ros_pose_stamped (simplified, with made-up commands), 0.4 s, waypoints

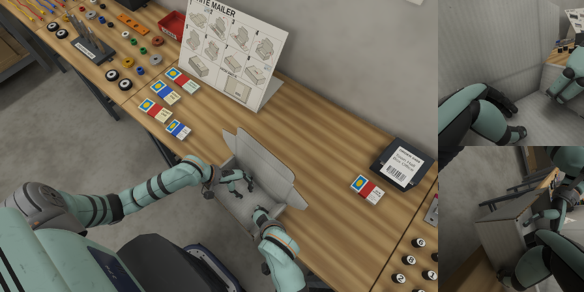R 420 -83 873, 45 -17 -87, 8 99 -15, 25, tips 13 25 103, 17 64 105, 4 62 105. L 435 30 870, -3 -58 -81, -98 19 -9, 25, tips 12 -21 105, 17 -57 105, 3 -60 107. Base. Camera 238 -137 1678, 29 38 -88, 69 -72 -8
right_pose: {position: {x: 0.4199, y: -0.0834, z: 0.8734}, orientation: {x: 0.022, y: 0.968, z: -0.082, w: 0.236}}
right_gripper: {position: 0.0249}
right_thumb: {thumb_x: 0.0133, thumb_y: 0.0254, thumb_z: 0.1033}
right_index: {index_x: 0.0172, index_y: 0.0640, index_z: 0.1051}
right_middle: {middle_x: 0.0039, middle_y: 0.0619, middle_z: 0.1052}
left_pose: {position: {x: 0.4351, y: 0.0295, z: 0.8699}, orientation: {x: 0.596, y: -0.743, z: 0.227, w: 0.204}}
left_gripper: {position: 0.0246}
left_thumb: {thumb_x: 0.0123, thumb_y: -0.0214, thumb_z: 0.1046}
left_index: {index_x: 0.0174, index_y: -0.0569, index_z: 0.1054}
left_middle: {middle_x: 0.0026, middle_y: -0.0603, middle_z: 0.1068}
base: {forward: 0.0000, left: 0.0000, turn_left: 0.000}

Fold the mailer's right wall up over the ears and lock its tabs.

right_pose: {position: {x: 0.4197, y: -0.0921, z: 0.8706}, orientation: {x: 0.031, y: 0.970, z: -0.045, w: 0.238}}
right_gripper: {position: 0.0078}
right_thumb: {thumb_x: 0.0141, thumb_y: 0.0357, thumb_z: 0.1001}
right_index: {index_x: 0.0171, index_y: 0.0536, index_z: 0.1033}
right_middle: {middle_x: 0.0039, middle_y: 0.0579, middle_z: 0.1042}
left_pose: {position: {x: 0.4340, y: 0.0289, z: 0.8580}, orientation: {x: 0.599, y: -0.743, z: 0.215, w: 0.207}}
left_gripper: {position: 0.0260}
left_thumb: {thumb_x: 0.0123, thumb_y: -0.0209, thumb_z: 0.1048}
left_index: {index_x: 0.0173, index_y: -0.0571, index_z: 0.1055}
left_middle: {middle_x: 0.0024, middle_y: -0.0612, middle_z: 0.1067}
base: {forward: 0.0001, left: 0.0000, turn_left: 0.000}
